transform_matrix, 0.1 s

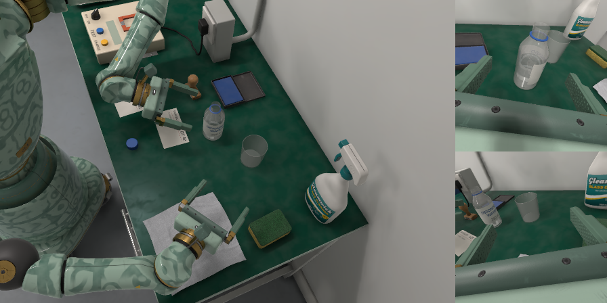R 707 38 116, 21 97 -14, 98 -21 0, 110. L 528 254 98, 93 25 -28, 27 -96 1, 110. Camera 757 -290 921, -9 49 -87, 93 35 10
right matrix: 0.034 0.977 0.209 0.707 0.134 -0.212 0.968 0.038 0.990 -0.004 -0.138 0.116; gripper: 0.110
left matrix: 0.268 0.266 0.926 0.528 0.086 -0.964 0.252 0.254 0.960 0.012 -0.281 0.098; gripper: 0.110

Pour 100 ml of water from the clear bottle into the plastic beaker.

right matrix: 0.034 0.977 0.209 0.707 0.134 -0.212 0.968 0.037 0.990 -0.005 -0.138 0.116
left matrix: 0.268 0.266 0.926 0.529 0.086 -0.964 0.252 0.254 0.960 0.012 -0.281 0.098; gripper: 0.070
